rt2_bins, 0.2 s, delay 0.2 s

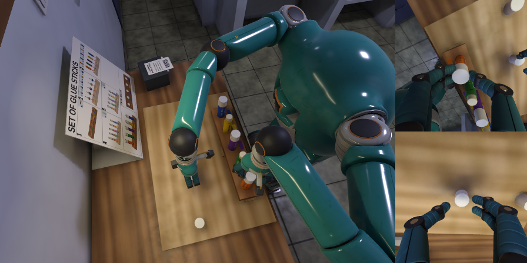R 532 152 62, -1 1 -100, -11 99 1, 40, tips 0 -29 145, 12 28 147, -12 28 146. L 354 227 137, 0 0 -100, 91 -41 0, 22, tips 0 21 145, 12 -17 146, -12 -19 146. Base. Camera 545 392 780, -9 -48 -87, -98 22 -1

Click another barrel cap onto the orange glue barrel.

0 127 128 119 128 128 128 197 128 130 128 128 127 128 128 127 128 128 128 128 128 128 128 206 128 134 129 128 123 129 128 123 129 128 128 128
